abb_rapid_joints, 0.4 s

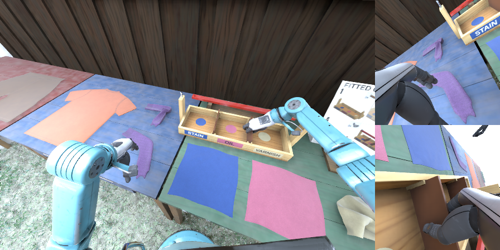R joints 46 45 -32 64 91 -72 -104, 555 -356 842, 36 -2 -93, -2 100 -3, 0, tips 25 42 123, 18 55 126, 3 50 124. L joints 14 10 -20 144 -1 -115 22, 377 169 939, -3 0 -100, -100 0 3, 96, tips 15 12 123, 21 -106 124, 4 -106 125. Torso joints 316. Base. Head -5 48. Camera 144 -6 1370, 67 -5 -74, -8 -100 0
T_ROB_R: MoveAbsJ [45.8,45.2,-32.5,64.4,91.0,-71.6,-103.6], vmax, fine, tool0;
T_ROB_R: g_MoveTo 0.0;
T_ROB_R: Set_thumb [25.2,41.6,123.4];
T_ROB_R: Set_index [18.4,55.4,126.4];
T_ROB_R: Set_middle [3.3,50.1,124.1];
T_ROB_L: MoveAbsJ [14.4,10.0,-19.9,143.8,-0.8,-114.5,21.9], vmax, fine, tool0;
T_ROB_L: g_MoveTo 96.0;
T_ROB_L: Set_thumb [15.1,12.0,123.1];
T_ROB_L: Set_index [21.2,-105.7,124.2];
T_ROB_L: Set_middle [4.1,-106.2,125.3];
Set_torso [315.6];
Set_base [0.0,0.0,0.0];
Set_head [-4.6,47.8];

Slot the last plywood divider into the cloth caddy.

T_ROB_R: MoveAbsJ [41.0,50.6,-29.0,65.8,94.5,-72.4,-106.4], vmax, fine, tool0;
T_ROB_R: Set_thumb [25.0,54.4,119.0];
T_ROB_R: Set_index [19.3,39.2,120.1];
T_ROB_R: Set_middle [4.4,44.8,121.4];
T_ROB_L: MoveAbsJ [14.4,10.0,-20.1,143.8,-0.9,-114.6,21.9], vmax, fine, tool0;
